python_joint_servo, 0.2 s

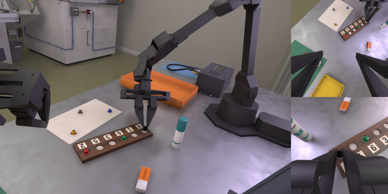R joints 36 17 116 45 60 57, 272 -165 31, -41 46 -79, 75 66 0, 8. L joints 44 -6 111 20 48 155, 318 146 179, 15 -50 -85, -87 -47 12, 66. Camera 59 259 369, 42 -78 -46, -84 -53 14
right.servo_j([0.623, 0.297, 2.030, 0.780, 1.052, 0.987])
right.gripper.move(0.008)
left.servo_j([0.774, -0.103, 1.943, 0.345, 0.837, 2.703])
left.gripper.move(0.066)

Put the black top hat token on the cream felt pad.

right.servo_j([0.611, 0.288, 1.982, 0.761, 1.086, 1.036])
right.gripper.move(0.004)
